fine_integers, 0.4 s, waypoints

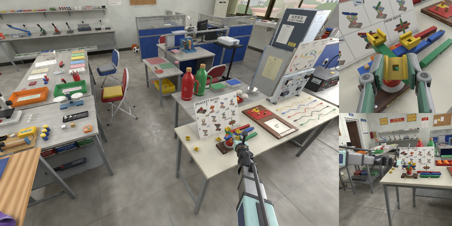R 832 81 174, 93 20 -30, 22 -98 3, 31. Base. Camera 33 206 925, 71 32 -63, 42 -91 0
83171,8138,17365,-24349,-2966,-17924,3101,0,0,0

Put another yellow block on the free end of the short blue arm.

83525,9009,17586,-24921,-1059,-18424,0,-4,13,1
